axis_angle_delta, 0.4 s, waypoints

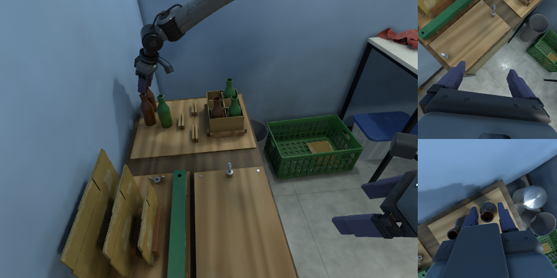R 532 -661 120, 26 -29 -92, -75 -67 0, 46. L 445 144 214, 10 -55 -83, -99 -10 -5, 94. Base. Camera 759 192 593, -37 -63 -68, -83 56 -7

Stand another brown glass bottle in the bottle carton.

right position: 0.0 0.0 -0.2; gripper: 0.6
left position: 0.0 0.0 0.0
base: 0.0 0.0 0.0
